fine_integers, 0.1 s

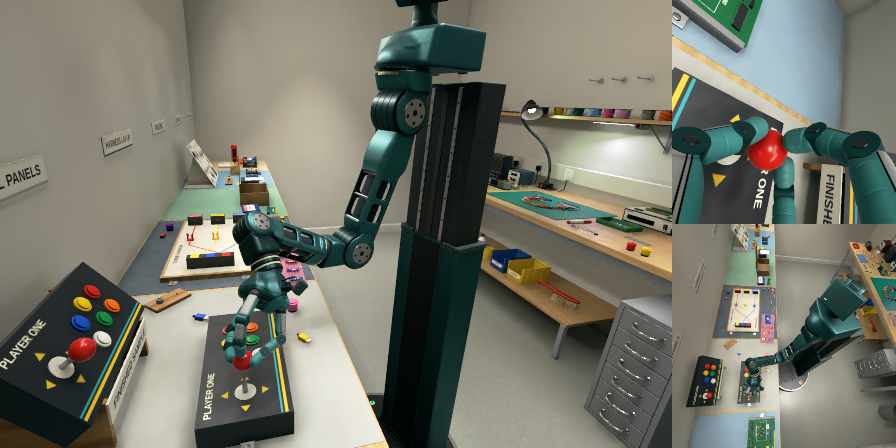R 520 177 140, 58 59 -56, 82 -40 42, 22, tips 0 -24 152, 7 4 145, -22 13 152. Base. Camera 639 679 553, -48 -81 -33, -87 50 4
52006,17707,13987,-21052,-16451,-14026,2223,0,-2388,15230,733,423,14507,-2243,1295,15229,0,0,0

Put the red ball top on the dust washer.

52030,17676,12595,-21080,-16429,-14020,764,0,-1020,14675,761,397,14504,-509,333,14457,0,0,-1
